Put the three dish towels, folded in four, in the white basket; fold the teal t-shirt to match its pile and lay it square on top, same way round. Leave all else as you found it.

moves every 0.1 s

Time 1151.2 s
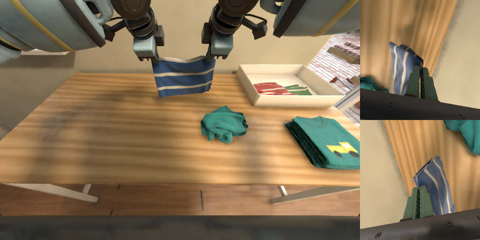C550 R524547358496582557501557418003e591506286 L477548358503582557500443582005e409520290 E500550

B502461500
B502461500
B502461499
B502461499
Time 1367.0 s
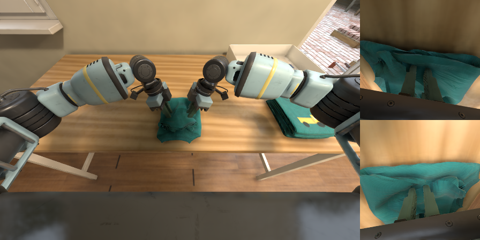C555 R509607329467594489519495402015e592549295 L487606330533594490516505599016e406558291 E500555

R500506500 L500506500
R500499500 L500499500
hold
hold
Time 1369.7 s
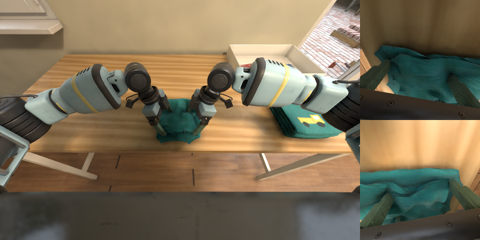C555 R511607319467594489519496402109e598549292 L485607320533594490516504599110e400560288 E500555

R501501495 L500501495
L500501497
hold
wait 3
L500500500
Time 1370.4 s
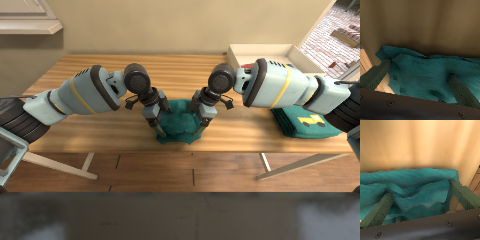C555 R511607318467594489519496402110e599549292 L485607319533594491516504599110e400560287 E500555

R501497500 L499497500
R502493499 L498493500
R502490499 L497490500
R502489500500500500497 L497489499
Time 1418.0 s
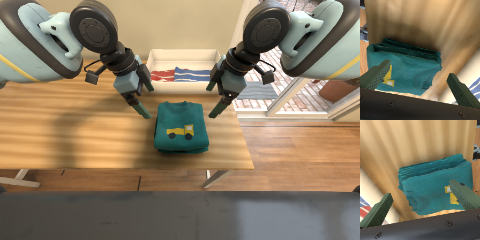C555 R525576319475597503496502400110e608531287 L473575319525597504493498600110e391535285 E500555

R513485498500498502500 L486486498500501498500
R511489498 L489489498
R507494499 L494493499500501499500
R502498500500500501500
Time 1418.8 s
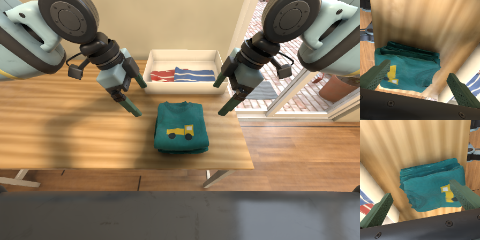C555 R531570317473596502498502400110e613530283 L467569317527596503495498600110e386534281 E500555

R513491483500499499500 L486491484e487492489
R517489479499499498500 L483488479500501502500
R519487477499499498500e516493484 L482487477500501502500
R518487477e516490482 L482488477499501502500
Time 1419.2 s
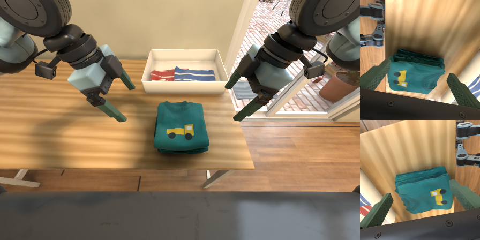C555 R538564308475597501499501400110e619527277 L460564308525597503496498600110e380530276 E500555

R518488477499499498500e516494483 L481489477
R518487478 L481488477499500502500
R518488477499499498500 L482488477499501502500
R519488477 L482488478499501502500
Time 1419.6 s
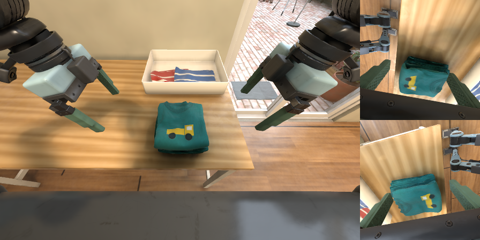C555 R546559298477597500500501400110e626526270 L452559298523597501497499600110e373529268 E500555

R519487477500499498500 L482488478
R517488478499499498500 L482488478499501502500
R514490482 L485491482
R510493488 L490493488
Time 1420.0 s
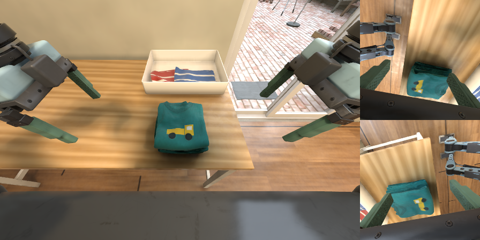C555 R553555289479598500501500400110e632525262 L446554289521598500498500600110e368528261 E500555

R505497494500499499500 L495497494
L498499498
R500500500
hold
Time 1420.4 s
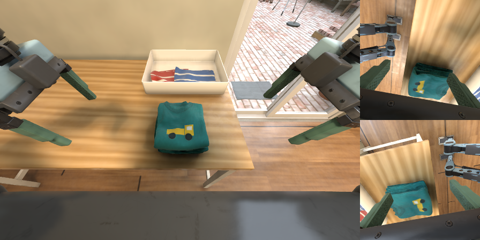C555 R554554288480598500502500400110e632525261 L445554288521598500498500600110e367528259 E500555

hold
hold
hold
hold
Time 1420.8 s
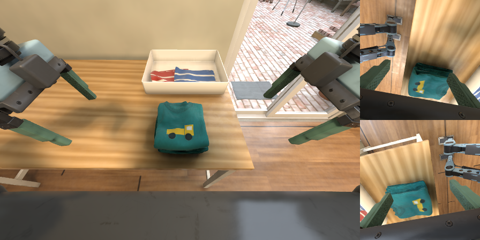C555 R554554288480598500502500400110e632525261 L445554288521598500498500600110e367528259 E500555

hold
hold
hold
hold
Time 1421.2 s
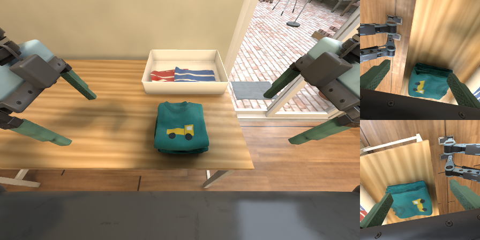C555 R554554288480598500502500400110e632525261 L445554288521598500498500600110e367528259 E500555

done
